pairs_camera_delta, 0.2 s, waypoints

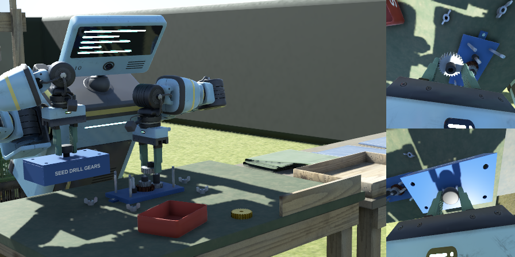R -349 59 1729, 3 99 17, -76 13 -64, 35. L -122 112 1830, 2 99 16, -66 -11 74, 52. Base. Camera 490, -2 -99 -15

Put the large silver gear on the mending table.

R: position x=+0 y=-2 z=+0 grip=-10 | L: position x=+21 y=+20 z=-19 rotation rx=-0.4 ry=+0.1 rz=-0.2 grip=-10 | base forward=+0 left=+0 turn_left=+0.0
